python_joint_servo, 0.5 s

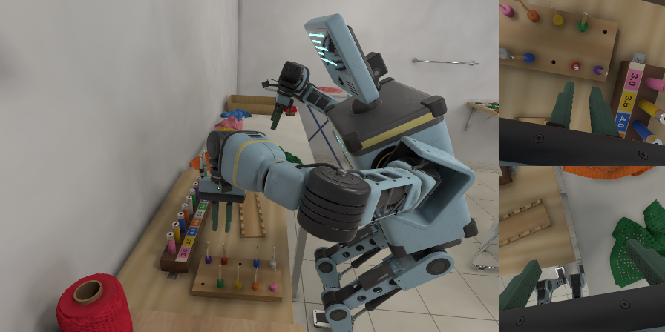R joints 133 59 -66 132 -77 107 -106, 396 -249 227, 26 0 -97, 0 -100 0, 110. L joints 139 47 -104 102 -88 100 -39, 523 301 117, 0 27 -96, 100 -2 0, 21. Torso joints 345. Base. Camera 429 841 567, 5 -89 -45, -100 -8 4
right.servo_j([2.328, 1.031, -1.155, 2.300, -1.342, 1.861, -1.847])
right.gripper.move(0.110)
left.servo_j([2.431, 0.815, -1.807, 1.773, -1.529, 1.737, -0.676])
left.gripper.move(0.021)
torso.move(0.345)
base.move(0.000, 0.000, 0.000)

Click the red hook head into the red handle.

right.servo_j([2.328, 1.030, -1.156, 2.300, -1.342, 1.861, -1.846])
left.servo_j([2.431, 0.905, -1.813, 1.806, -1.549, 1.747, -0.684])
